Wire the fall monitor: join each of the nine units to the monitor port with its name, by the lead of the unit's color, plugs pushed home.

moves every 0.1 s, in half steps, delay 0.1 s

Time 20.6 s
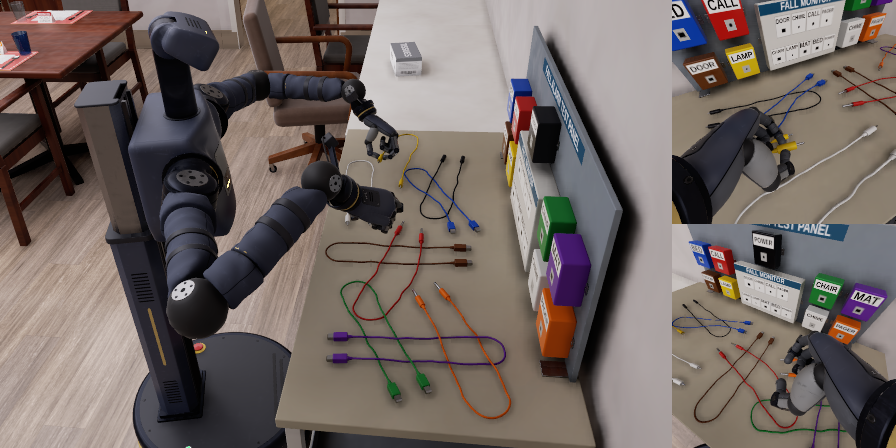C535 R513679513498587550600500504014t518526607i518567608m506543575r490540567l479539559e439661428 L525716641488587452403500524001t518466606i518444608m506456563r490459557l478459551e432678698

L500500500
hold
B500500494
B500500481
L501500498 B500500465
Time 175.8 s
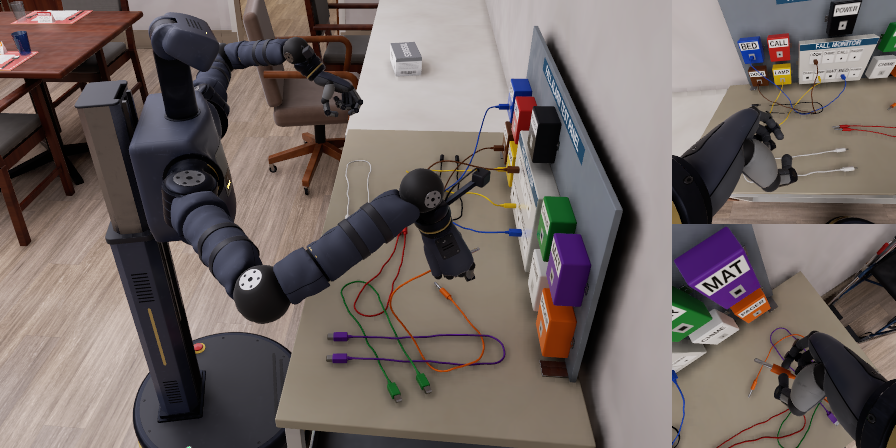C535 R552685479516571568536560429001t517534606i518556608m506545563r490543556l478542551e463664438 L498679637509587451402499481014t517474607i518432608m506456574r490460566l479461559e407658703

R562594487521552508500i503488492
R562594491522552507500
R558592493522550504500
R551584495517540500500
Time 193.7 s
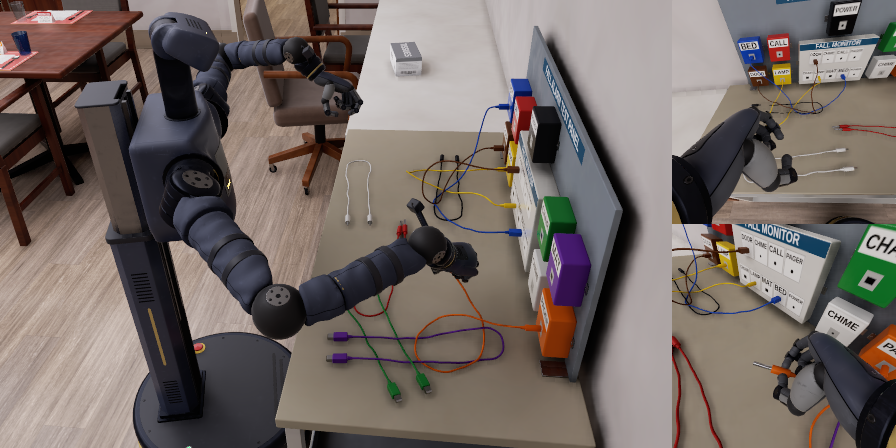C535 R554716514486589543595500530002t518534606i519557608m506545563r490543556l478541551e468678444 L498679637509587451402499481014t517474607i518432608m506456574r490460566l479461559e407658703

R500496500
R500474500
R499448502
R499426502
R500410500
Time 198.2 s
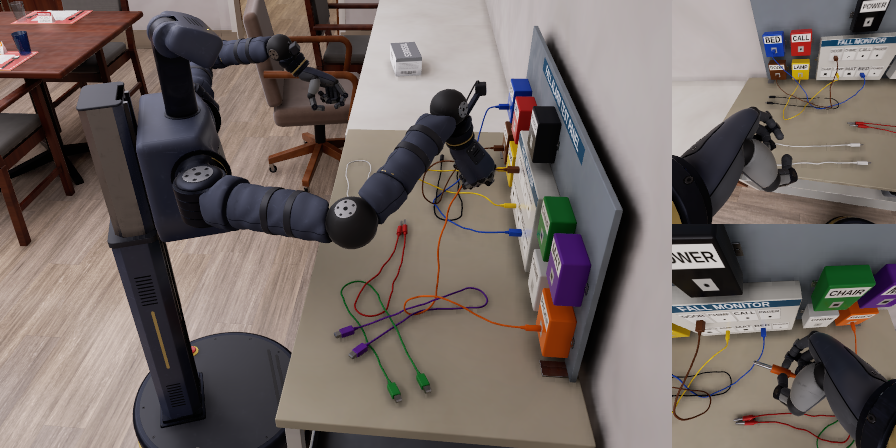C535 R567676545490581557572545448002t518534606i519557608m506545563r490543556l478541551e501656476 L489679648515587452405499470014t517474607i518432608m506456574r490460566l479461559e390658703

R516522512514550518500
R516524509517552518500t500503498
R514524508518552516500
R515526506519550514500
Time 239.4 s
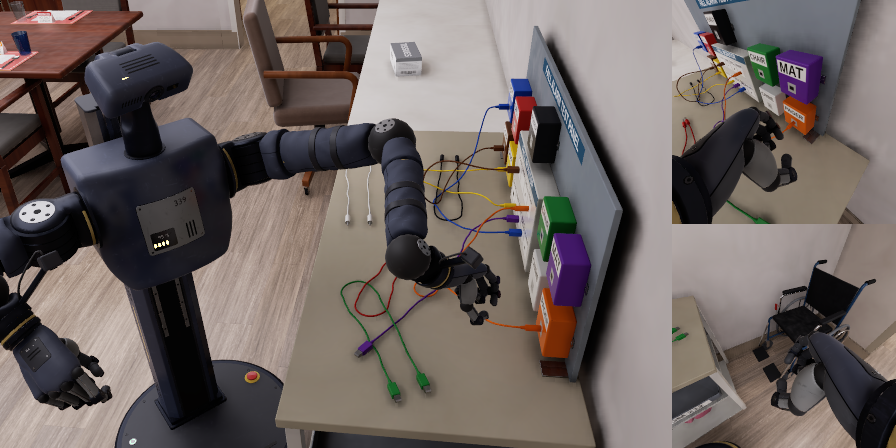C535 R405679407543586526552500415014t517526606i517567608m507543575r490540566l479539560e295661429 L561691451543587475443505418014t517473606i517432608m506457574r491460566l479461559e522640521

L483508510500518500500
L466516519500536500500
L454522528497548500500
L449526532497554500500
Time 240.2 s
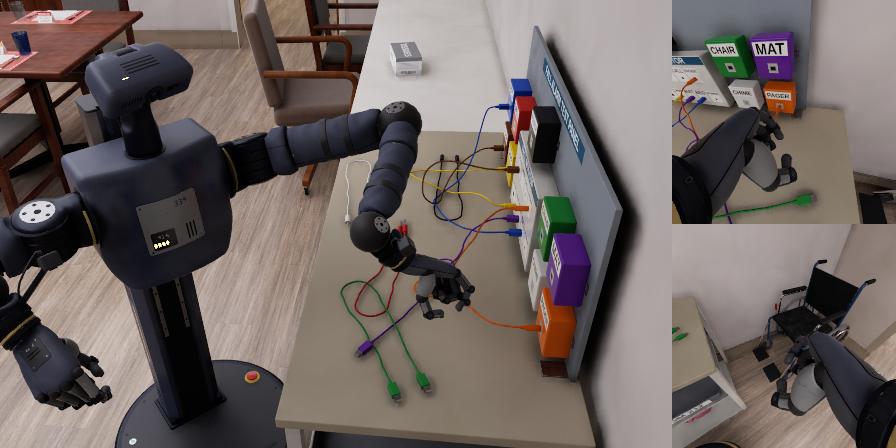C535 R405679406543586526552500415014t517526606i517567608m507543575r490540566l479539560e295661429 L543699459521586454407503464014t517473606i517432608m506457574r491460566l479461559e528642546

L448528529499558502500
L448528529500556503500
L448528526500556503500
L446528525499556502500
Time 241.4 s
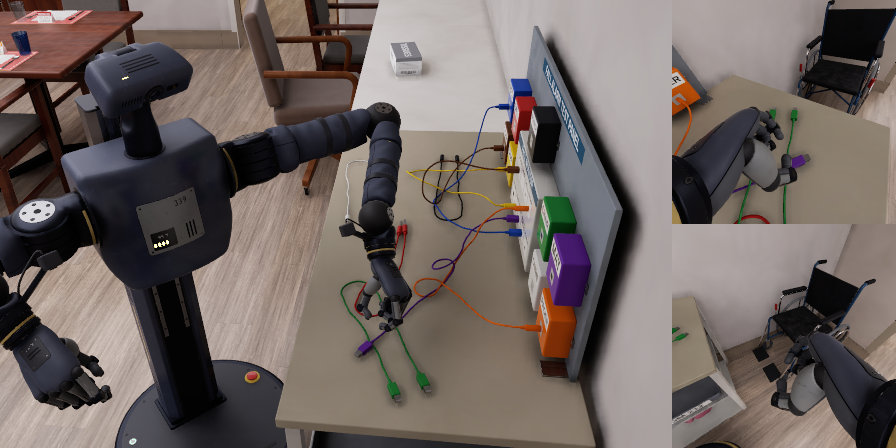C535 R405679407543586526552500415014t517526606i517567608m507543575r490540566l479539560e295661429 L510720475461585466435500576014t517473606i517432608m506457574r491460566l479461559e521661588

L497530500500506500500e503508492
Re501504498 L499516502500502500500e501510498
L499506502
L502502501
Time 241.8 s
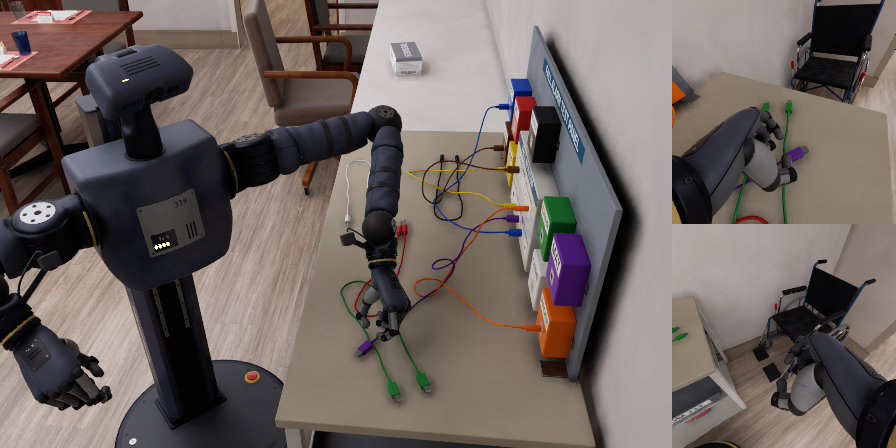C535 R405679406543586526552500415014t517526606i517567608m507543575r490540566l479539560e295661429 L509726475459586468438500579014t517473606i517432608m506457574r491460566l479461559e522662587

hold
hold
hold
L497478500501496498500
L496460502502492497500
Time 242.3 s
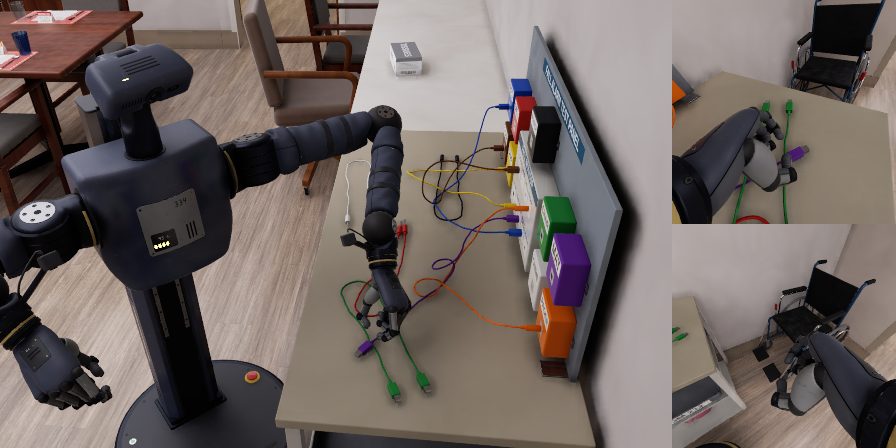C535 R405679406543586526552500415014t517526606i517567608m507543575r490540566l479539560e295661429 L509726475459586468438500579014t517473606i517432608m506457574r491460566l479461559e522662587

L496468505504482495500
L495490506505476494500
L496516505505482496500
L499532502501492498500
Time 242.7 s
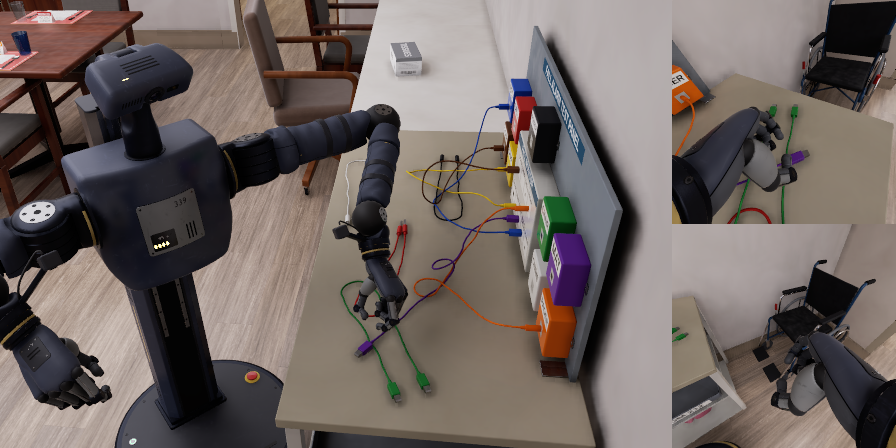C535 R405679407543586526552500415014t517526606i517567608m507543575r490540566l479539560e295661429 L509720476466588466429500571014t517473606i517432608m506457574r491460566l479461559e521662588

L500528500
L500516500500500500500
hold
L500502500
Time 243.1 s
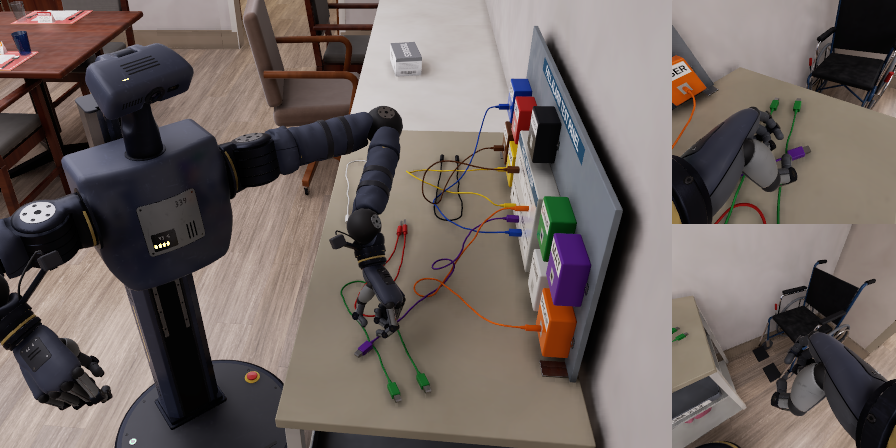C535 R405679407543586526552500415014t517526606i517567608m507543575r490540566l479539560e295661429 L509725476468588465427500568014t517473606i517432608m506457574r491460566l479461559e522662586

hold
hold
L494518495
L488534489
L488540489
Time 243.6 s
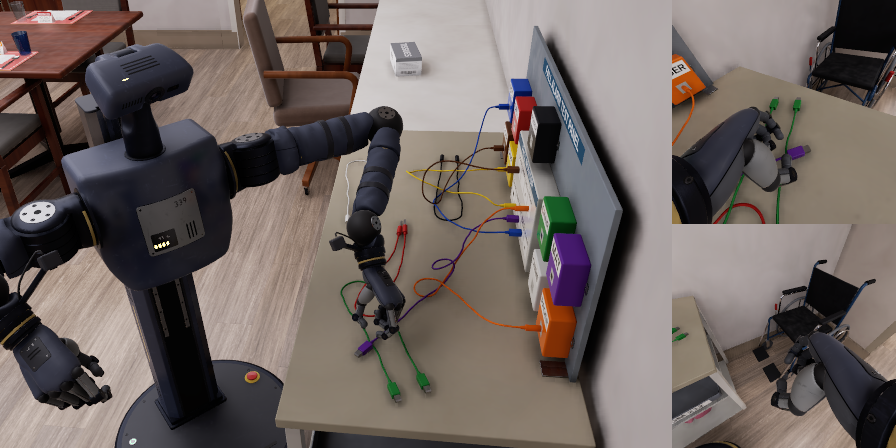C535 R405679407543586526552500415014t517526606i517567608m507543575r490540566l479539560e295661429 L508727476468588465427500568014t517473606i517432608m506457574r491460566l479461559e523662585

L495534494499500502500
L498524499
L499516502
L499510502
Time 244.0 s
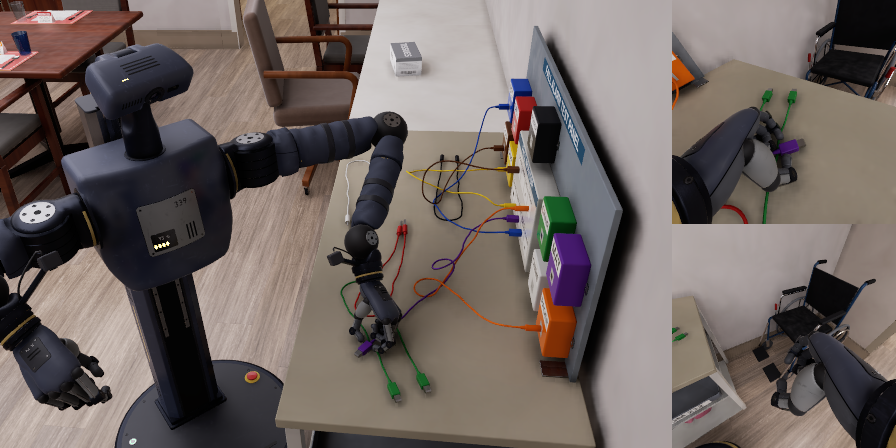C535 R405679406543586526552500415014t517526606i517567608m507543575r490540566l479539560e295661429 L507734474467588465427500568014t517473606i517432608m506457574r491460566l479461559e525663581

L500506500
hold
hold
Lt500496500i500503501
Lt500495500i500504501
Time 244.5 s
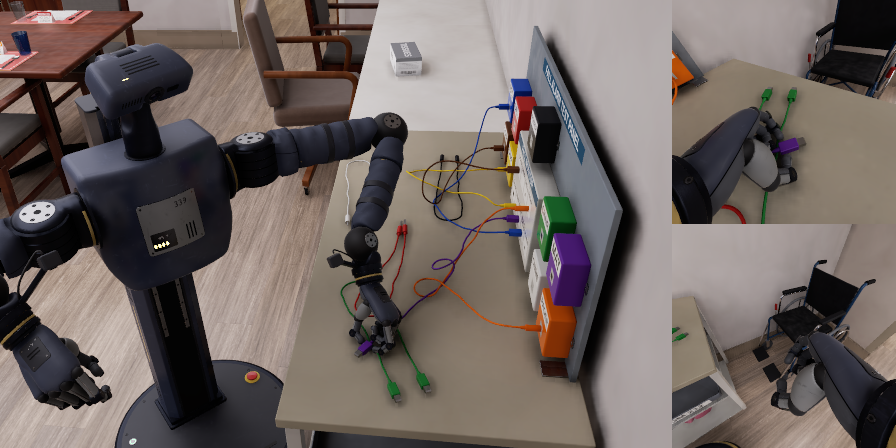C535 R405679407543586526552500415014t517526606i517567608m507543575r490540566l479539560e295661429 L507735474468588465427500568013t517473606i518433607m506457574r491460566l479461559e525664580

Li500504500
Li500505500
Li500505500
Lt500499500
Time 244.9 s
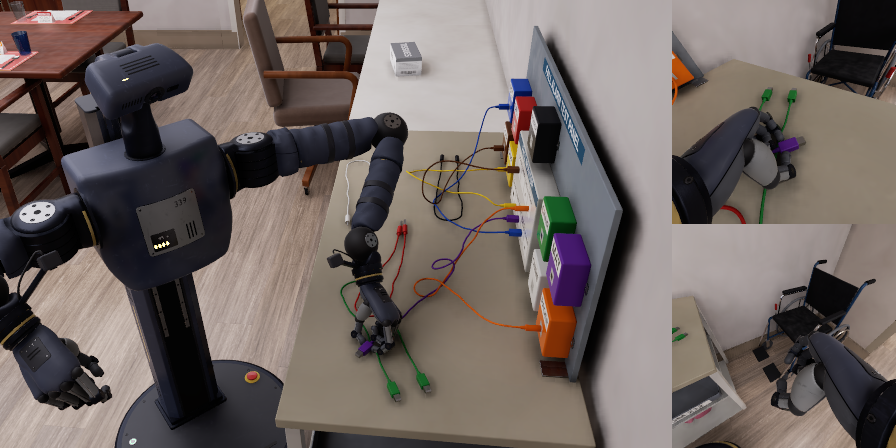C535 R405679407543586526552500415014t517526606i517567608m507543575r490540566l479539560e295661429 L507735474468588465427501568007t517469606i518436607m506457574r491460566l479461559e525664580

Lt500503500i500505500
Lt501495498i501506498r500499499
Lt503480489i504518489m500500498r500500498l500499498
Lt504469479i506526479m500500497r500500497l501500497
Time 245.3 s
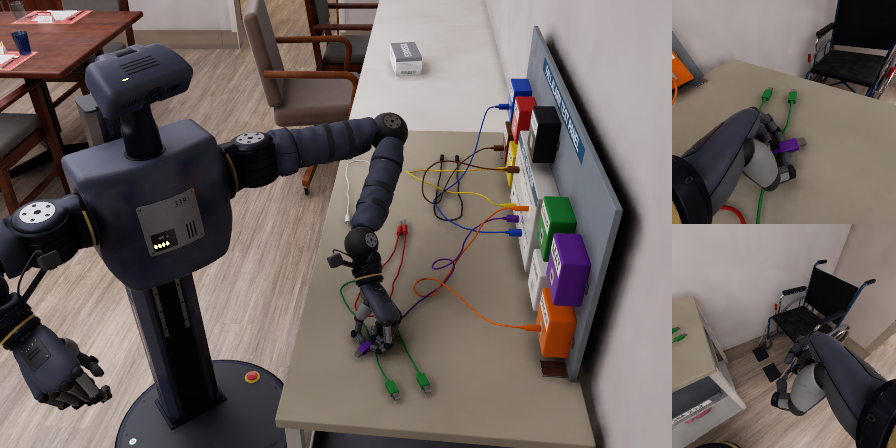C535 R405679407543586526552500415014t517526606i517567608m507543575r490540566l479539560e295661429 L507735474468588465427501568006t517469606i518440607m506457574r491460566l479461559e525664580

L499502502t505466475i508529476m500500497r500500497l501500497
L499498502t504466474i507529476m500500497r500500497l501500497
L497490500i507530475m500500497r500500497
L498480499t504468473m500500497r499500497l500500498
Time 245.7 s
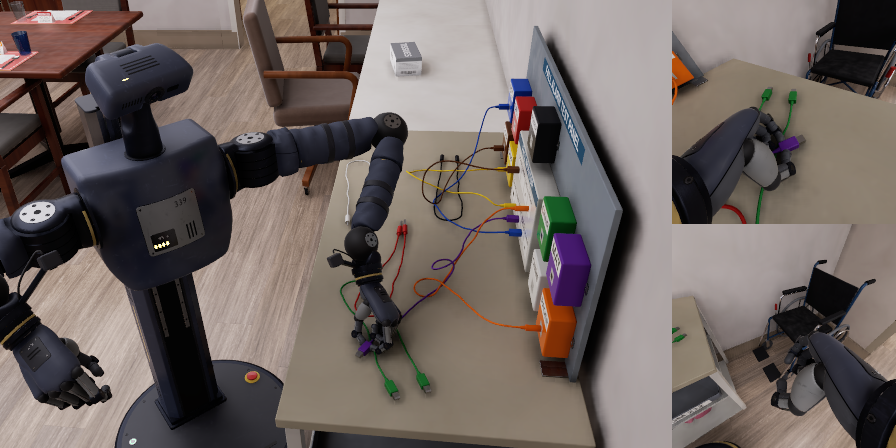C535 R405679407543586526552500415014t517526606i517567608m507543575r490540566l479539560e295661429 L507735474467588465427500568003t519466607i518439607m506457570r491460562l479461556e525664580

L500468500i508532474m500500497r499500497l500500498
L500454500
L500442500m500500497r500499498l500499498
L500432500
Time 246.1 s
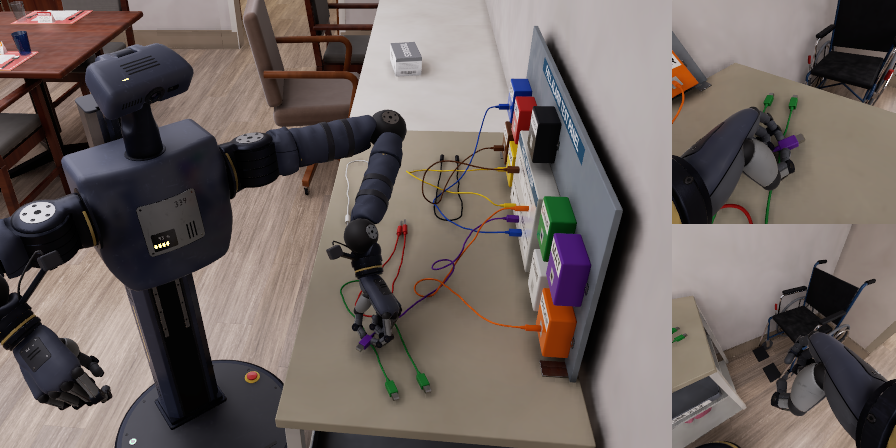C535 R405679407543586526552500415014t517526606i517567608m507543575r490540566l479539560e295661429 L507729474467588465427500568002t519464607i518437608m506457567r490460559l479461553e524663583

L500432500
L499458502m500499498r500499499l500499499
L500486500
hold
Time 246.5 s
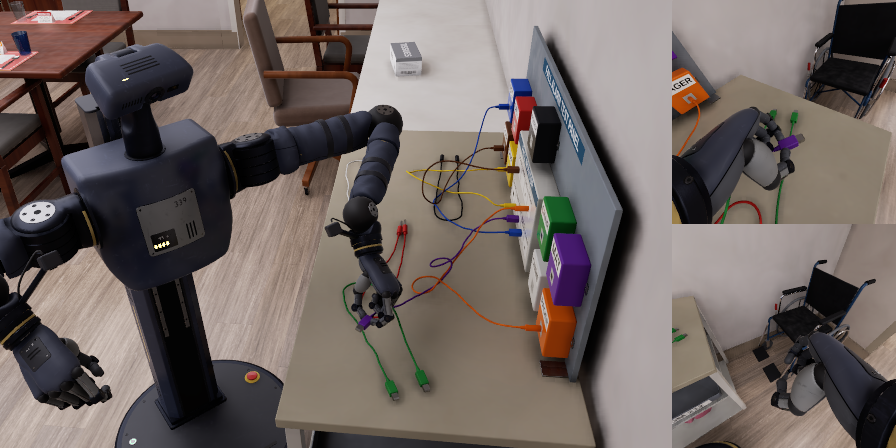C535 R405679407543586526552500415014t517526606i517567608m507543575r490540566l479539560e295661429 L506716474467588465427500568002t519464607i518437608m506457564r490459558l479459552e522661586

Lm500499499r500499499l500499499
hold
L499494502
L500470500r499499499
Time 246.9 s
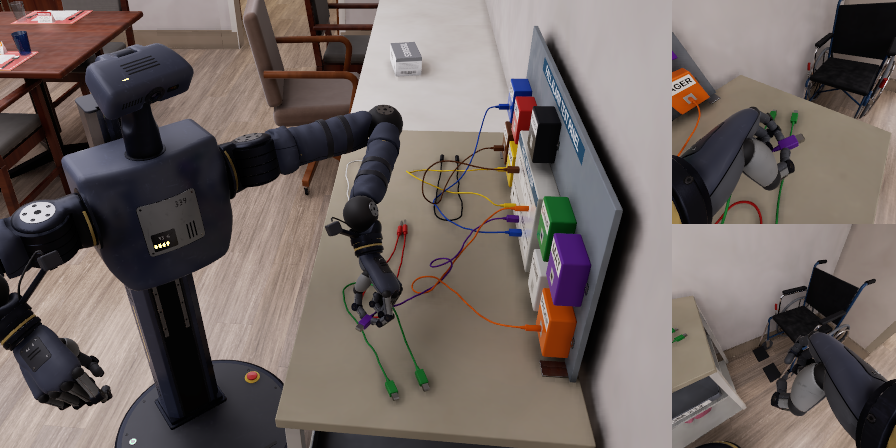C535 R405679407543586526552500415014t517526606i517567608m507543575r490540566l479539560e295661429 L507716474467588465427500568003t519464607i518437608m506455562r490458556l478458551e522661586

L500442500500498500500
L497426500500490500500
L497420500500480500500
L497416500501466498500e510470477
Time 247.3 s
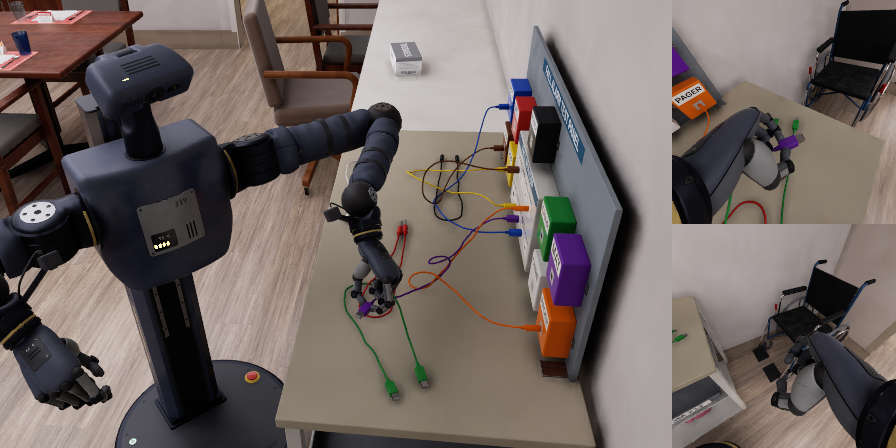C535 R405679407543586526552500415014t517526606i517567608m507543575r490540566l479539560e295661429 L507705474468588464425500566003t519464607i518437608m506455562r490457556l478458551e522660587

L497412500500454497500e516460459
L497410500498446499500e518448446
L502410501498444499500e516438435
L516412499500444497500e511434431
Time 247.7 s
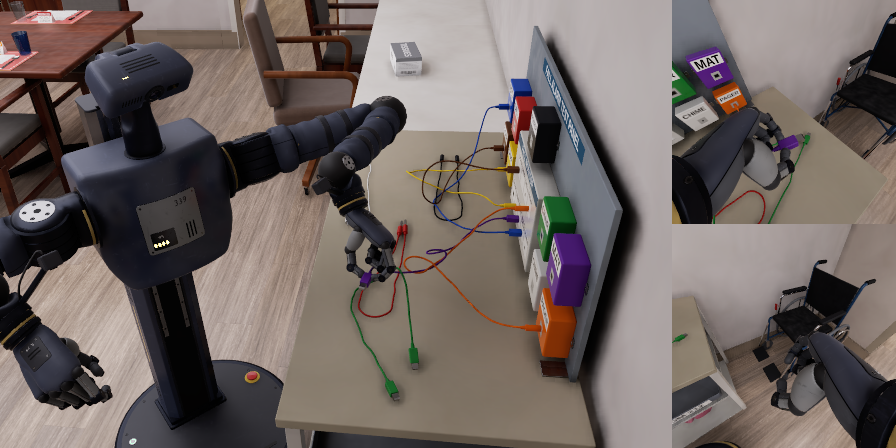C535 R405679407543586526552500415014t517526606i517567608m507543575r490540566l479539560e295661429 L507686474482588456408501539003t519464607i518437608m506455562r490457556l478458551e524652580

L534422498501444498500e505438436
L556446499500444500500e500454450
L574472498501444498500
L586498499501444498500
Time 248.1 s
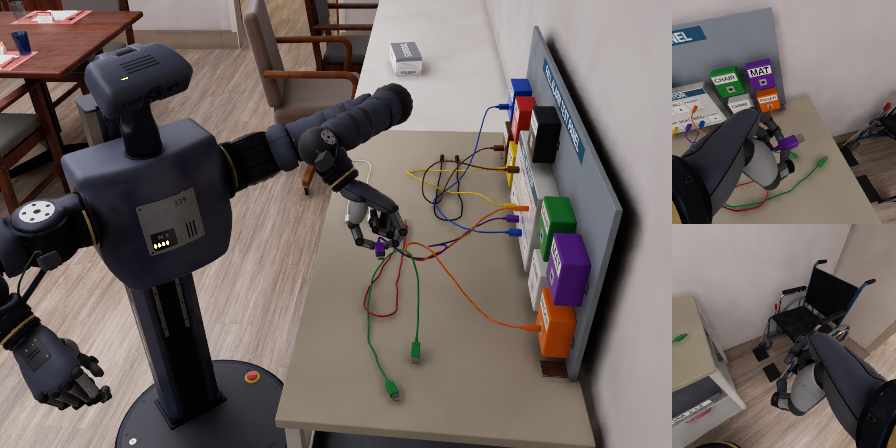C535 R405679406543586526552500415014t517526606i517567608m507543575r490540566l479539560e295661429 L514670474502588452400502498003t519464607i518437608m506455562r490457556l478458551e526640568

L590514497500444497500
L588520496500444497500
L587520497501444498500e502490454
L587520497501446498500
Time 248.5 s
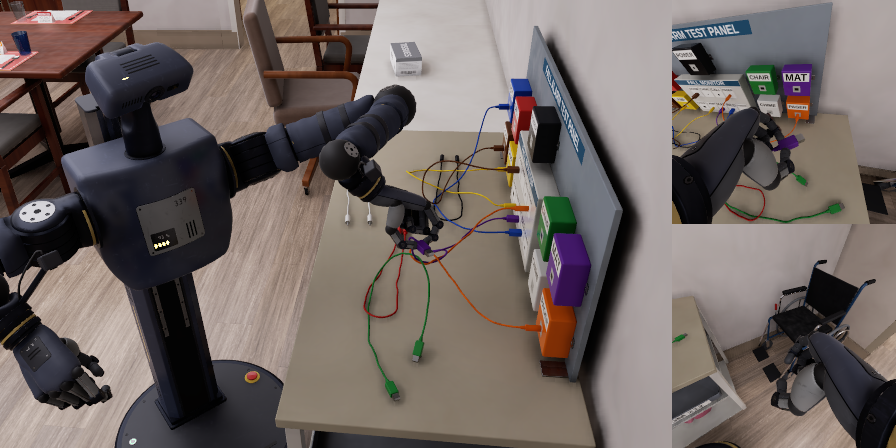C535 R405679407543586526552500415014t517526606i517567608m507543575r490540566l479539560e295661429 L534672474523588457409503458003t519464607i518437608m506455562r490457556l478458551e527638559

L587518497502446497500
L588520496502444497500
L586522495500444497500
L585526493500446497500
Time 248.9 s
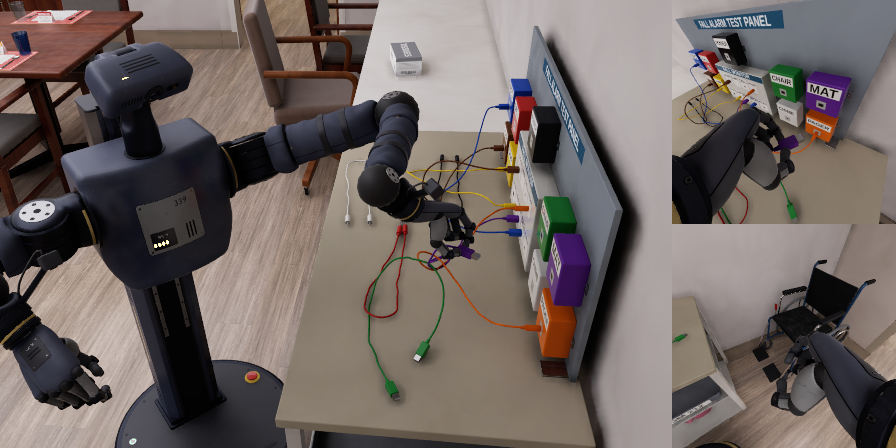C535 R405679407543586526552500415014t517526606i517567608m507543575r490540566l479539560e295661429 L554676474539588472434505425003t519464607i518437608m506455562r490457556l478458551e527638548

L584528495501446498500e492508427
L574530495501452498500
L560532493501460498500
L548534493501478498500
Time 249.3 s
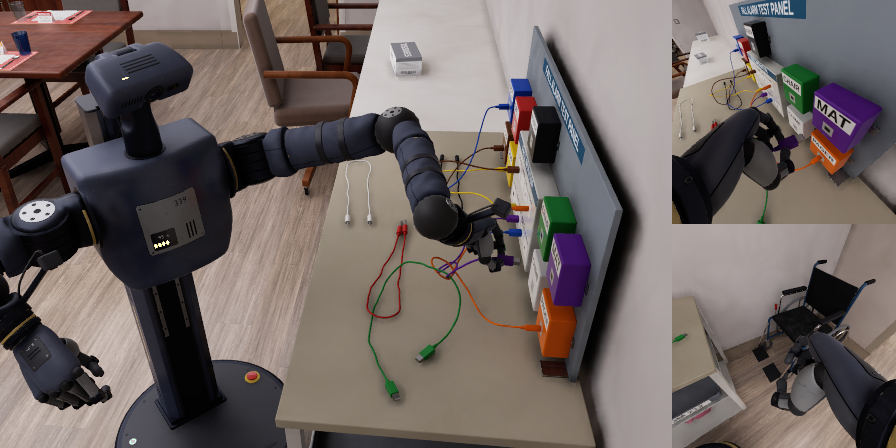C535 R405679406543586526552500415014t517526606i517567608m507543575r490540566l479539560e295661429 L572682474547587489468505405003t519464607i518437608m506455562r490457556l478458551e526640532

L538532496498492499500
L526522499
L513510500
L506504499
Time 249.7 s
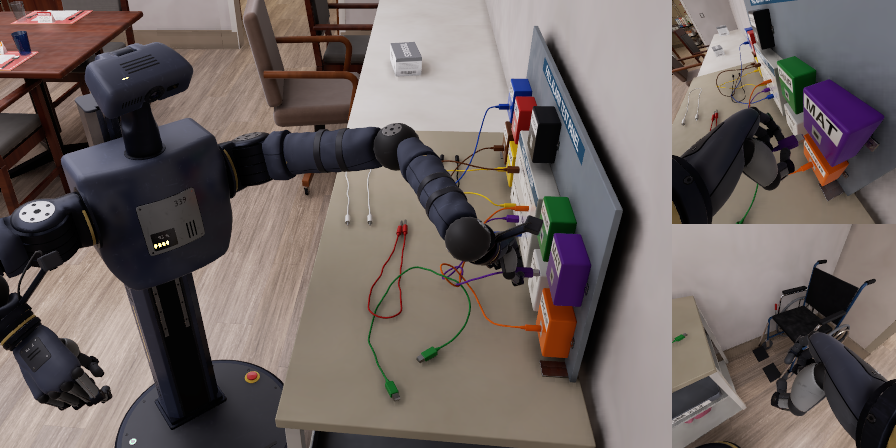C535 R405679407543586526552500415014t517526606i517567608m507543575r490540566l479539560e295661429 L580688473548587494479505402003t519464607i518437608m506455562r490457556l478458551e525645525

hold
hold
hold
hold
hold
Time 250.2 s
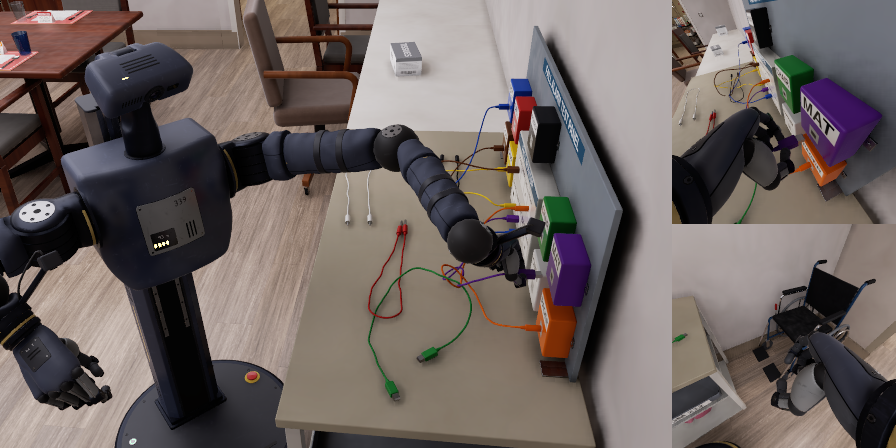C535 R405679407543586526552500415014t517526606i517567608m507543575r490540566l479539560e295661429 L581689473549587494479505402003t519464607i518437608m506455562r490457556l478458551e525645525

hold
L511500496502500501500
L519500492503500502500
L518500493503500502500
L512500497
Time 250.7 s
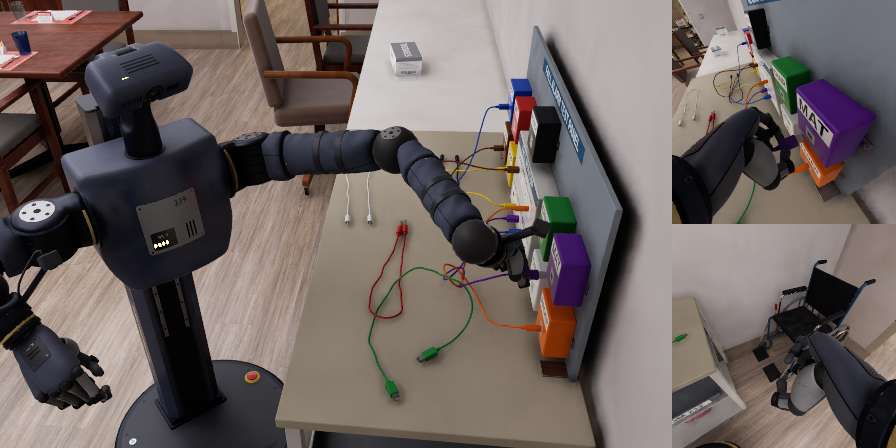C535 R405679407543586526552500415014t517526606i517567608m507543575r490540566l479539560e295661429 L583689472548588495479506403003t519464607i518437608m506455562r490457556l478458551e524645523

L507500500
L507500500
L506500499
L506500499
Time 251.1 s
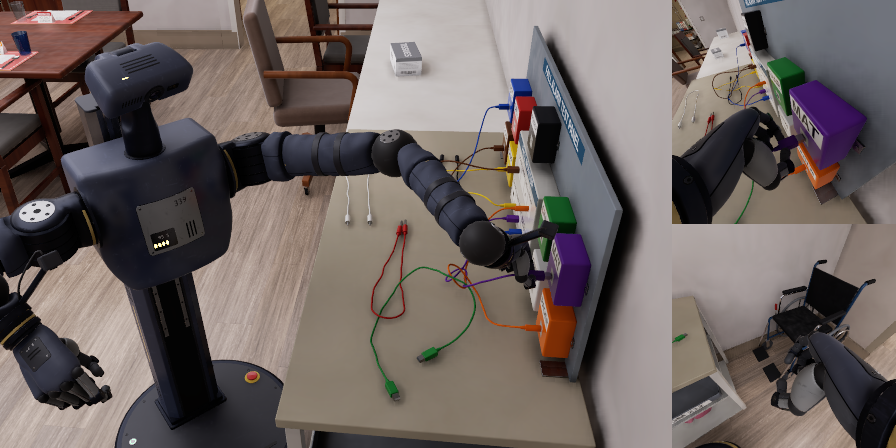C535 R405679407543586526552500415014t517526606i517567608m507543575r490540566l479539560e295661429 L585689472547588496479507403003t519464607i518437608m506455562r490457556l478458551e524646521

L506498499
L506498499
L506500499
hold
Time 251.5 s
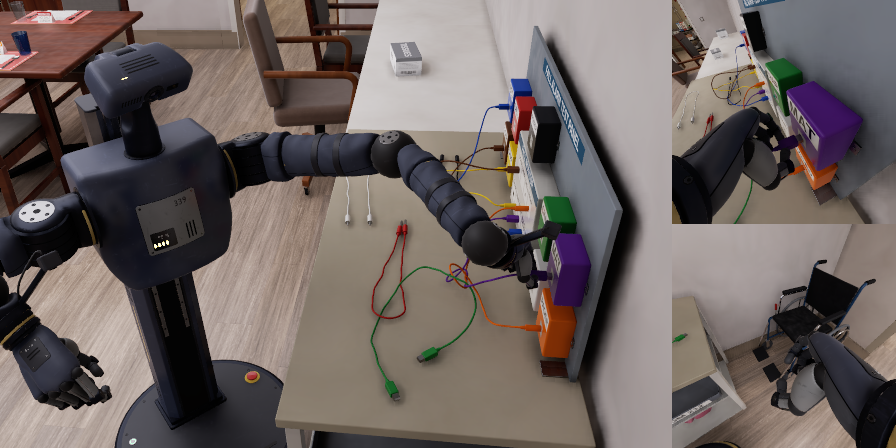C535 R405679407543586526552500415014t517526606i517567608m507543575r490540566l479539560e295661429 L586689472547588496478507403003t518464607i518437608m506455562r490457556l478458551e523646520

hold
hold
L504500501
L508500499
L511500498
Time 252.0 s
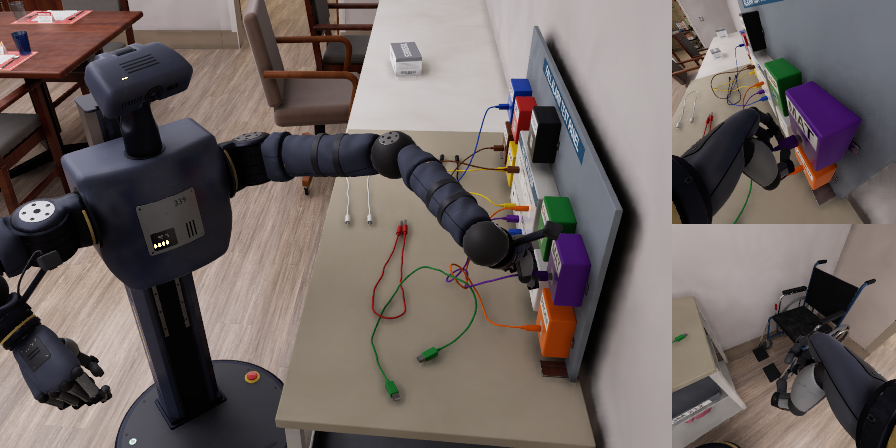C535 R405679407543586526552500415014t517526606i517567608m507543575r490540566l479539560e295661429 L586689471547588496478507403003t518464607i518437608m506455562r490457556l478458551e523646520

L513500500
L507500500
L503500500t503476482i506528482
Lt501491495i502511495
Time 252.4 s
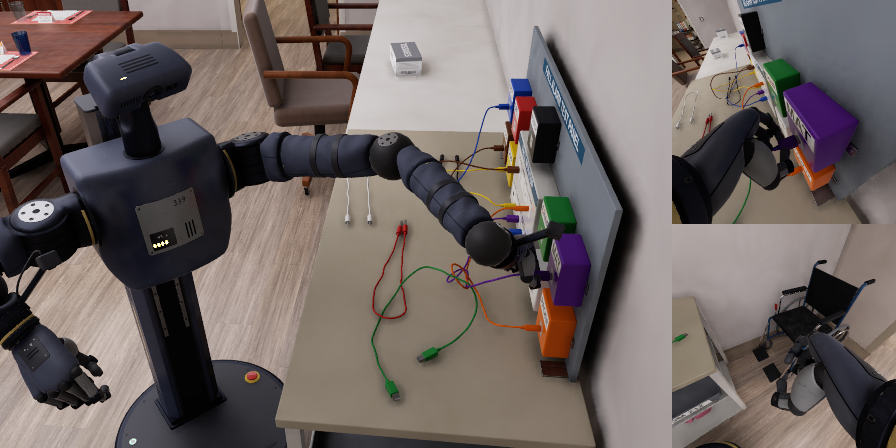C535 R405679407543586526552500415014t517526606i517567608m507543575r490540566l479539560e295661429 L587689471547588496479507403003t518464607i518436608m506455562r490457556l478458551e523647519

Lt500501500i500499500
Lt500502500i500497500
Lt500502500
hold
